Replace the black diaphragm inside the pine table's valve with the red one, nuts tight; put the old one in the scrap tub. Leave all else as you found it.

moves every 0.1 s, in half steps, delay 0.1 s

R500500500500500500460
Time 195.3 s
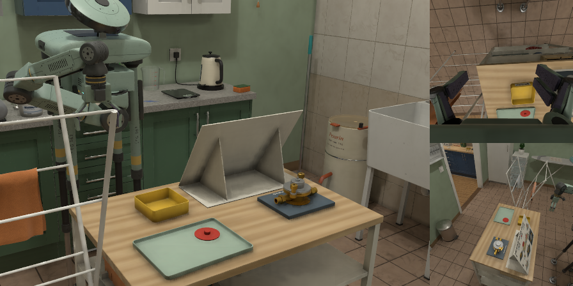C519 R408617623500600500587500549120e333593657

R501496498498516499460
R504490495494542498460e499490508
R506484494490562497460e502494501
R508480490489570494460e503496499
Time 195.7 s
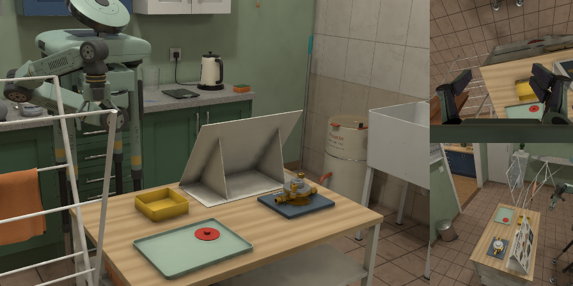C519 R409616622501600497595500530105e333592658

R508476488490576492460e506498494
R509470486490582491460e511498487
R512466483489588488460e513500481
R515462480488590486460e516500476
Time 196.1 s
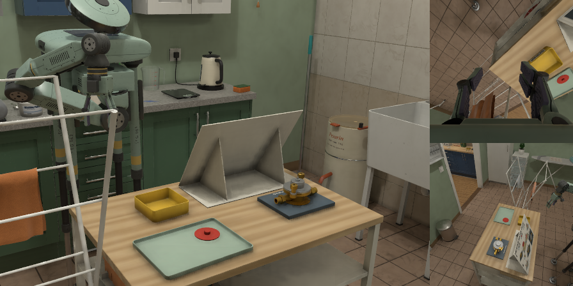C519 R411610619502599489596495472069e334591656

R515460480489592484500e518496478
R516456478490594480500e520494477
R516458478489596475500e519494481
R513462479490596474500e519496481
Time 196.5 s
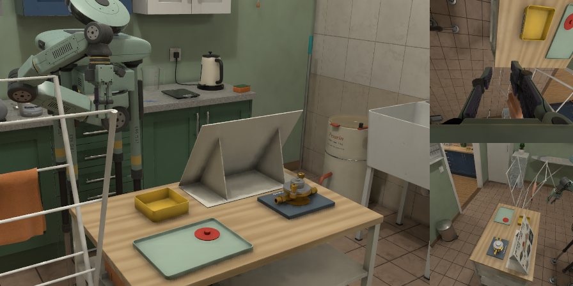C519 R414600614505597477546477414034e339590651

R512466483490594472500e514494488
R511468485491592470500e511492493
R511472487490592467500e510494495
R508478488490588465500e507502492
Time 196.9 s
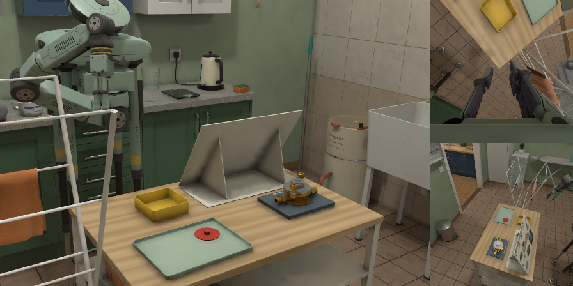C519 R416594611506595468484469406034e341589649

R507482492493586464500e503500497
R504486493493580464500e499498502
R504488495493576464500e497500501
R503492497495572465500e497500503
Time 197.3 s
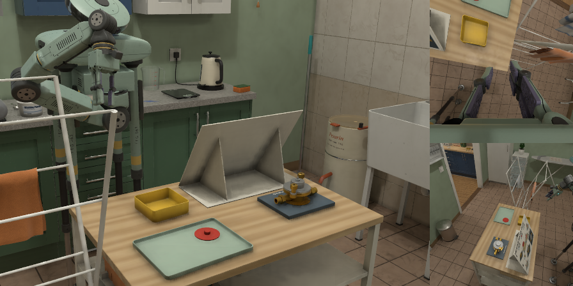C519 R418589609508590457420479443034e342588648

R503494497495564465500e496502505
R503494499494560467500e494504504
R501496498497542476500e499506497
R500498500499518489500
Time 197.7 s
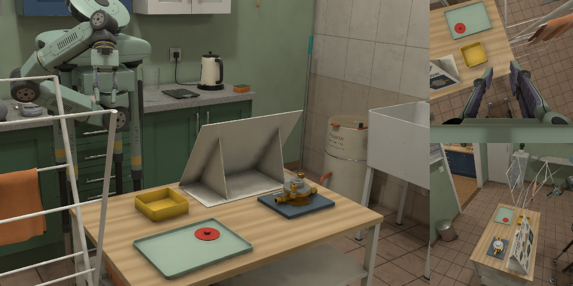C519 R418588609508587451402499482034e341589649

hold
R500500500
hold
Re504508487
Re511518474
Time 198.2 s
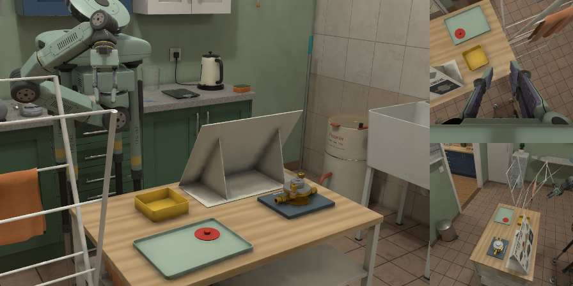C519 R418588609508586450401500483034e341589649

hold
hold
Re504502495
hold
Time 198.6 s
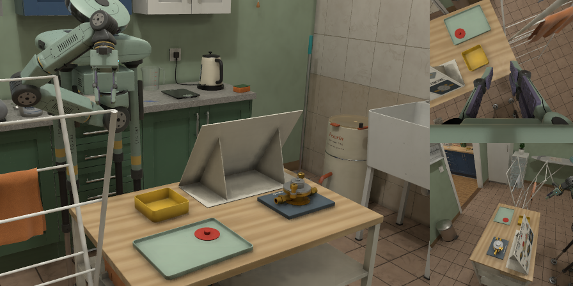C519 R418588608509587451401500483034e343591645

hold
hold
hold
B500501500
B500503499
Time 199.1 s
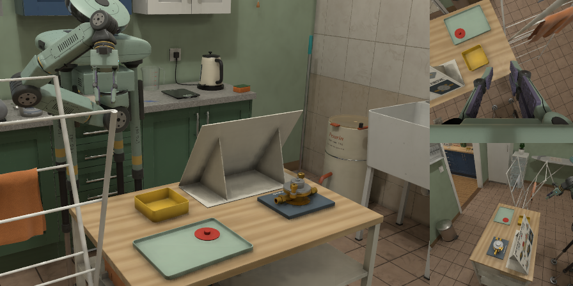C519 R418588609508587451401500483034e343592645

B500505499
B500507498
B500509498
B500512497
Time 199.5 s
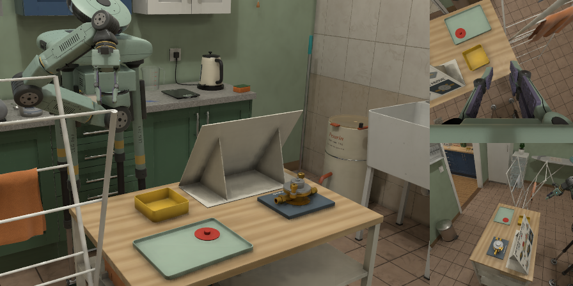C519 R420588610508587451401500484034e345592646

B500514497
B500516496
B500517496
B500520495
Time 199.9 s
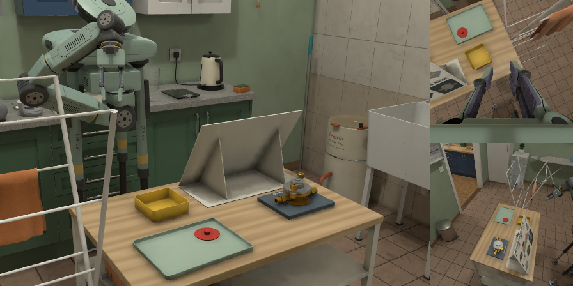C519 R423588612508587450401500484034e348592649

B500522495
B500524494
B500525494
B501527493
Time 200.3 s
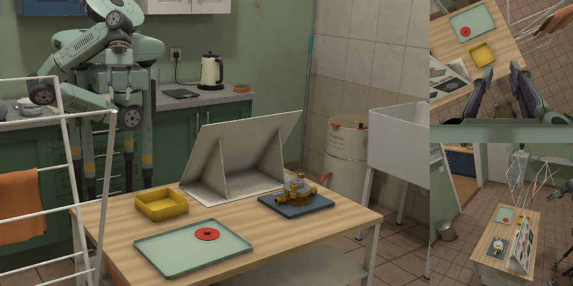C519 R430588616507587450401500486034e357592655

B501529493
B500531492
B500532492
B500534492
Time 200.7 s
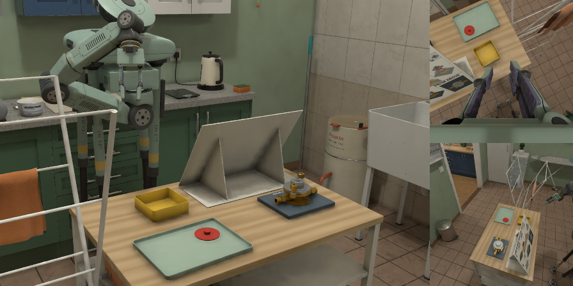C519 R437588620506587450401500488034e364592660

B500536491
B500537491
B501538491
B501539490
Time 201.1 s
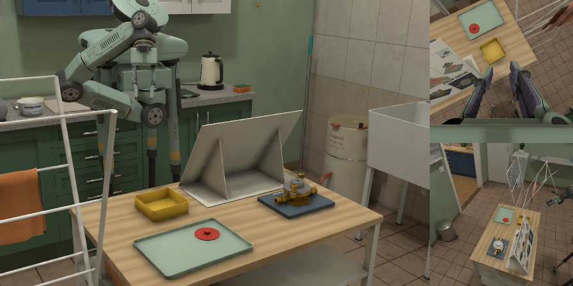C519 R448588627505587450400500491034e378592670

B500541490
B500543490
B500543490
B501543489
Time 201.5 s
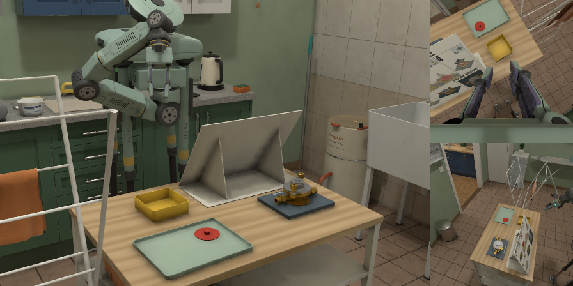C519 R459588632503587450400500494034e388592676

B501543489
B501544489
B500546489
B500547489
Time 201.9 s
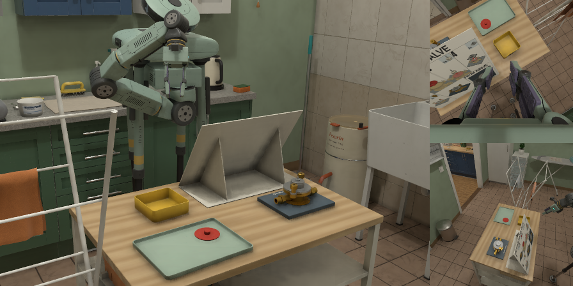C519 R471588638502587450400500497034e402592685

B500546489
B501546488
B501545488
B501547489
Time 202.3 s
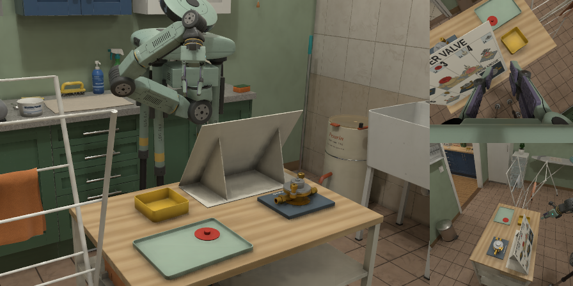C519 R485588645500587450400500500034e417592694

B500547489
B500546489
B500546488
B501546489
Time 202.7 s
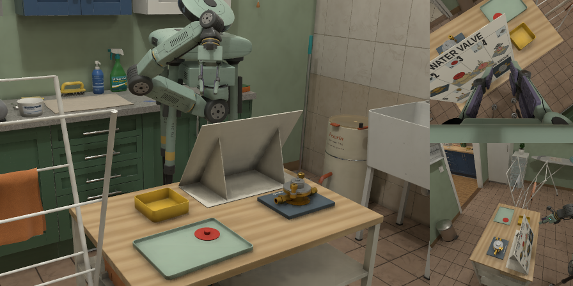C519 R499588651498587450400500504034e433592702

B501546489
B501545489
B500544489
B500543489
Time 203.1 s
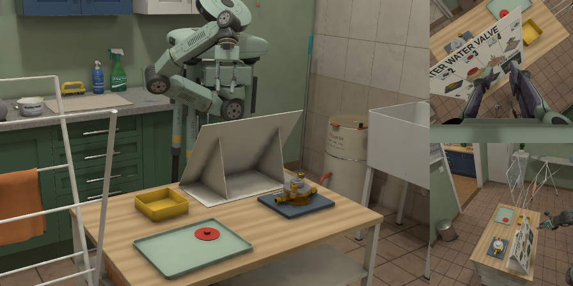C519 R515588657496587450400500508034e453592711

B500543489
B501541490
B501540491
B500540490
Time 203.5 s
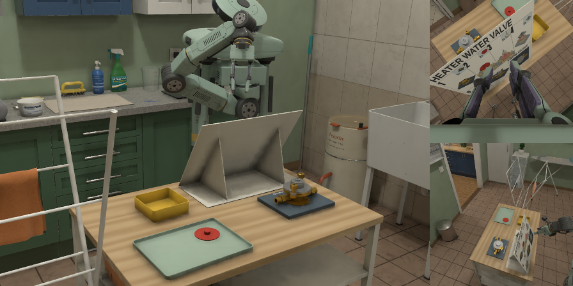C519 R527588661495586450401500510034e464592716

B500539490
B500538491
B500537491
B500534492
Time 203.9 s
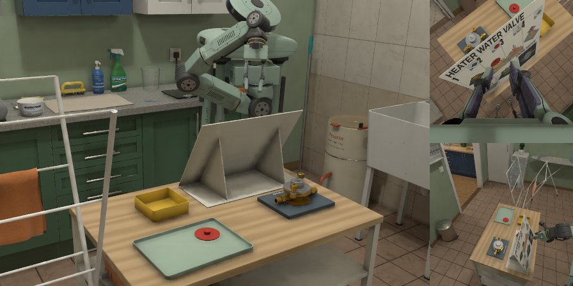C519 R539588664493587450401500513034e478592721

B501533492
B501531492
B500529493
B500527494
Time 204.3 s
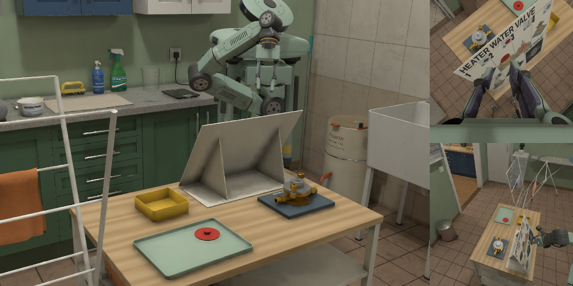C519 R549588667492587450401500516034e489592725

B500526494
B500524494
B500522494
B500520495
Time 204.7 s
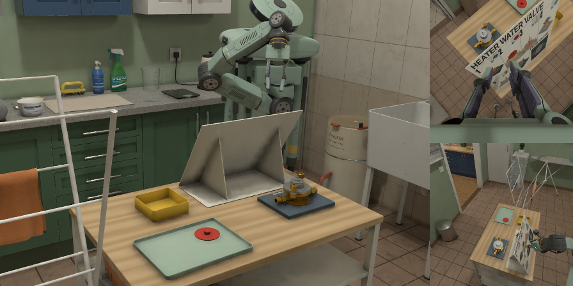C519 R558588669491587451402500518034e499592729

B500518496
B500517496
B500514496
B500512497
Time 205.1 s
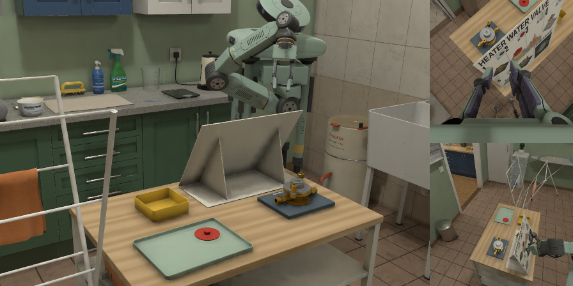C519 R564588671490587451402500519034e507592731

B500510498
B500508498
B500506498
hold
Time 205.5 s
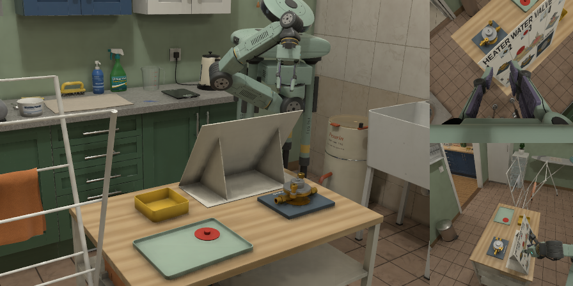C519 R567588671490587451402500520034e510592732

hold
B501501500
B502504498
B504506497
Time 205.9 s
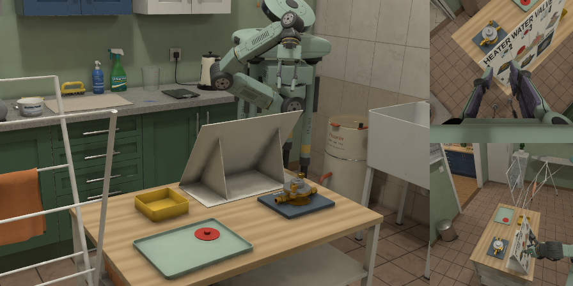C519 R567588671490587451402500520034e510592732

B505508496
B507510495
B508513493
B509515492
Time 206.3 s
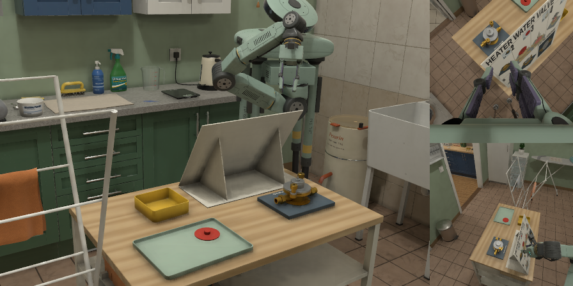C519 R569588670489587451402500521034e514592731

B510517491
B511518490
B513521488
B515523487
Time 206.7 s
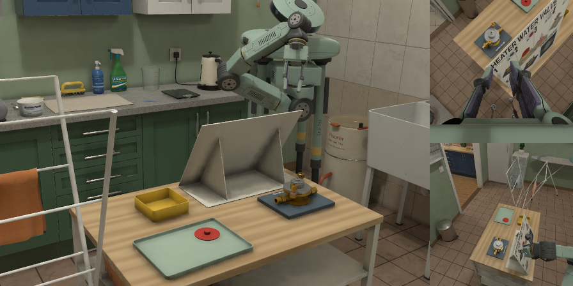C519 R573588667488587451403500524034e518592730

B516525487
B517526486
B518528484
B519530483
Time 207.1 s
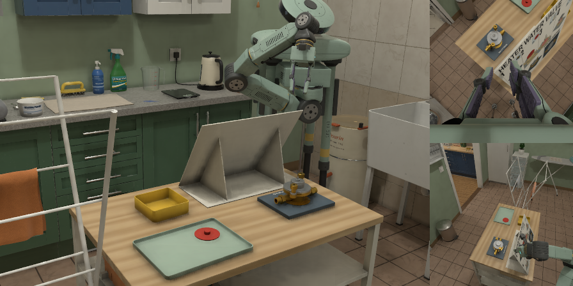C519 R579588661486587452404500528034e528592726

B520531483
B522533482
B523535481
B523537480
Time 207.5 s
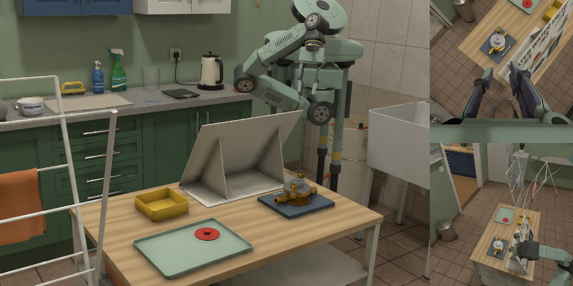C519 R584588655484587453405500532034e535592723

B524537480
B525539479
B526540478
B527541477
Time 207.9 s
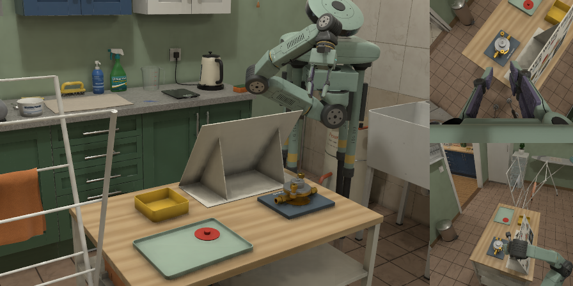C519 R591588647481587454408500538034e547592718

B528542476
B528543476
B528543476
B529544476
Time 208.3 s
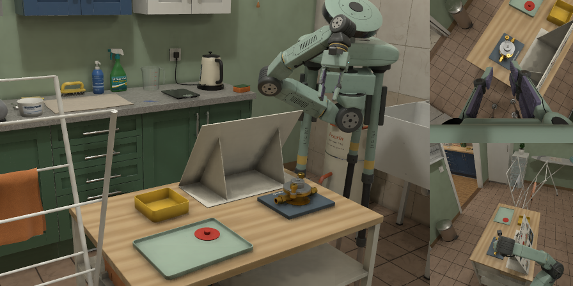C519 R599588637478587455411500545034e559592711

B530546475
B529545476
B529546475
B530546474
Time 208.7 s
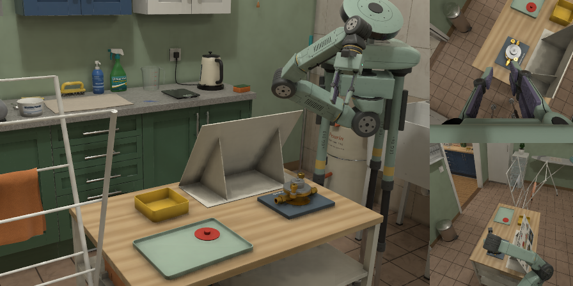C519 R606588626474587457414500551034e572592702

B530545475
B530545475
B529545475
B530546474
